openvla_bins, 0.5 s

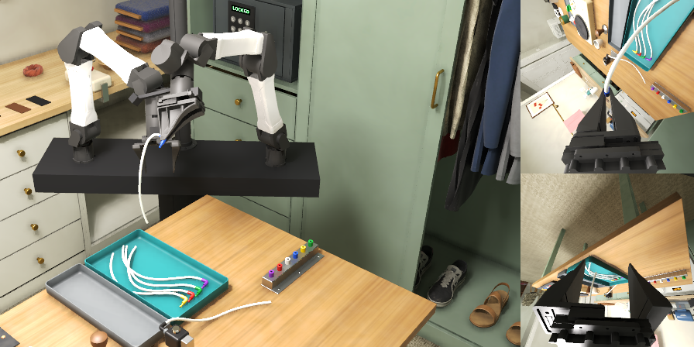R -283 -12 1859, 5 100 -1, 100 -5 7, 75. L -229 -87 1575, 3 91 -41, 30 39 87, 8. Camera 1056, 2 -86 -50

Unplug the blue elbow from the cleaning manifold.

128 128 128 128 128 128 255 70 170 82 91 141 142 10
